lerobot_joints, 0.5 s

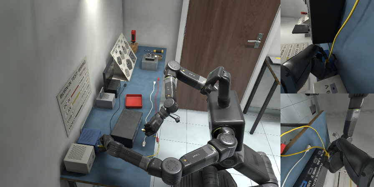R joints 122 15 -102 115 46 -53 22, 501 102 105, 72 -5 -69, 7 100 0, 4, tips 18 33 107, 18 58 109, 6 45 62, -10 43 56, -22 42 51. L joints 101 39 -93 61 128 -39 -106, 751 209 36, 71 -3 -70, 5 100 1, 4, tips 17 -33 106, 19 -59 108, 6 -45 62, -10 -44 56, -22 -42 51. Torso joints 151. Base. Camera 415 1005 1112, 11 -78 -62, -99 -15 2
{"right_j1.pos": 122.1, "right_j2.pos": 14.9, "right_j3.pos": -102.4, "right_j4.pos": 115.3, "right_j5.pos": 46.4, "right_j6.pos": -52.8, "right_j7.pos": 22.1, "right_grip.pos": 4, "right_thumb_x.pos": 18.0, "right_thumb_y.pos": 32.8, "right_thumb_z.pos": 107.1, "right_index_x.pos": 18.3, "right_index_y.pos": 58.0, "right_index_z.pos": 109.0, "right_middle_x.pos": 6.4, "right_middle_y.pos": 45.2, "right_middle_z.pos": 61.5, "right_ring_x.pos": -10.3, "right_ring_y.pos": 43.4, "right_ring_z.pos": 55.8, "right_little_x.pos": -21.9, "right_little_y.pos": 42.2, "right_little_z.pos": 50.8, "left_j1.pos": 100.7, "left_j2.pos": 38.9, "left_j3.pos": -93.3, "left_j4.pos": 61.1, "left_j5.pos": 127.5, "left_j6.pos": -39.0, "left_j7.pos": -105.9, "left_grip.pos": 4, "left_thumb_x.pos": 16.7, "left_thumb_y.pos": -33.2, "left_thumb_z.pos": 106.3, "left_index_x.pos": 19.2, "left_index_y.pos": -58.7, "left_index_z.pos": 107.9, "left_middle_x.pos": 6.4, "left_middle_y.pos": -45.0, "left_middle_z.pos": 62.4, "left_ring_x.pos": -10.2, "left_ring_y.pos": -43.5, "left_ring_z.pos": 55.6, "left_little_x.pos": -22.0, "left_little_y.pos": -42.0, "left_little_z.pos": 50.7, "t1.pos": 150.9, "forward.pos": 0.0, "left.pos": 0.0, "turn_left.pos": 0.0}

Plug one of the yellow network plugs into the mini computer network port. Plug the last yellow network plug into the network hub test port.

{"right_j1.pos": 122.1, "right_j2.pos": 14.9, "right_j3.pos": -102.4, "right_j4.pos": 115.3, "right_j5.pos": 46.4, "right_j6.pos": -52.7, "right_j7.pos": 22.1, "right_grip.pos": 0, "right_thumb_x.pos": 19.0, "right_thumb_y.pos": 44.8, "right_thumb_z.pos": 101.1, "right_index_x.pos": 20.2, "right_index_y.pos": 46.0, "right_index_z.pos": 101.9, "right_middle_x.pos": 6.4, "right_middle_y.pos": 45.2, "right_middle_z.pos": 61.4, "right_ring_x.pos": -10.8, "right_ring_y.pos": 43.0, "right_ring_z.pos": 55.0, "right_little_x.pos": -21.6, "right_little_y.pos": 42.1, "right_little_z.pos": 50.4, "left_j1.pos": 100.5, "left_j2.pos": 38.0, "left_j3.pos": -92.9, "left_j4.pos": 59.6, "left_j5.pos": 127.6, "left_j6.pos": -39.4, "left_j7.pos": -106.4, "left_grip.pos": 0, "left_thumb_x.pos": 19.6, "left_thumb_y.pos": -49.2, "left_thumb_z.pos": 97.1, "left_index_x.pos": 22.3, "left_index_y.pos": -40.9, "left_index_z.pos": 95.6, "left_middle_x.pos": 6.4, "left_middle_y.pos": -45.4, "left_middle_z.pos": 62.9, "left_ring_x.pos": -10.7, "left_ring_y.pos": -43.1, "left_ring_z.pos": 55.2, "left_little_x.pos": -21.4, "left_little_y.pos": -42.4, "left_little_z.pos": 50.8, "t1.pos": 150.9, "forward.pos": 0.1, "left.pos": 0.0, "turn_left.pos": 0.0}
